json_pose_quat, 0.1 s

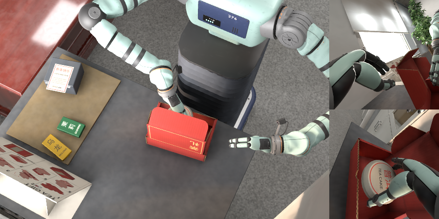R 405 -20 907, -2 -3 -100, 52 85 -3, 81, tips 14 1 105, 22 118 84, 4 108 100. L 461 217 1021, 19 -79 -58, -55 40 -73, 22, tips 13 -22 105, 18 -56 106, 4 -57 105. Base. Camera 1030 250 2420, -37 -19 -91, -45 89 0
{"right": {"position": [0.405, -0.020, 0.907], "rotation": [0.005, -0.271, -0.962, 0.016], "gripper": 0.081, "thumb": [0.014, 0.001, 0.105], "index": [0.022, 0.118, 0.084], "middle": [0.004, 0.108, 0.100]}, "left": {"position": [0.461, 0.217, 1.021], "rotation": [0.051, 0.303, -0.835, 0.456], "gripper": 0.022, "thumb": [0.013, -0.022, 0.105], "index": [0.018, -0.056, 0.106], "middle": [0.004, -0.057, 0.105]}, "base": [0.000, 0.000, 0.000]}

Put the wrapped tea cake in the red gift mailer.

{"right": {"position": [0.422, 0.007, 0.902], "rotation": [0.003, -0.273, -0.962, 0.011], "thumb": [0.014, 0.013, 0.107], "index": [0.022, 0.119, 0.084], "middle": [0.004, 0.096, 0.106]}, "left": {"position": [0.460, 0.217, 1.021], "middle": [0.004, -0.057, 0.106]}}
